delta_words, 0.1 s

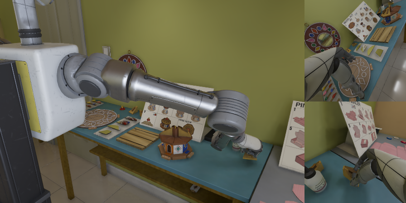R 441 596 927, 16 88 44, 94 0 -34, 0, tips 18 39 122, 20 61 124, 7 47 69, -11 45 62. L -509 428 1328, 0 100 0, -91 0 -42, 104, tips 9 10 133, 25 -112 135, 6 -113 135, -11 -113 131. Base. Camera 650, -1 33 94, 100 3 0

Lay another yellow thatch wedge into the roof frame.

R left 47 up 22 away 14 ccw 13t500508497i501492496m500500499r500501499 L right 0 tipaway 0t500500500m500500500 B500500500
